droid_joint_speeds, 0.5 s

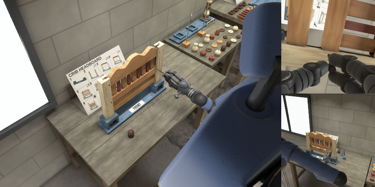R joints 42 64 -105 120 72 -16 34, 690 -320 908, 98 19 7, -9 11 99, 0, tips 0 -10 177, 15 10 178, -15 11 178. Torso joints 732. Base. Camera -76 416 1889, 55 -39 -74, -57 -82 1

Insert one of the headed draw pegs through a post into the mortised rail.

[-0.01, -0.01, 0.03, 0.00, -0.02, -0.03, 0.21, 1.00, 0.000, 0.000, 0.000, 0.000, 0.000, 0.000, 0.000, 0.000, 0.000, 0.000, 0.000, 0.000, 0.000]
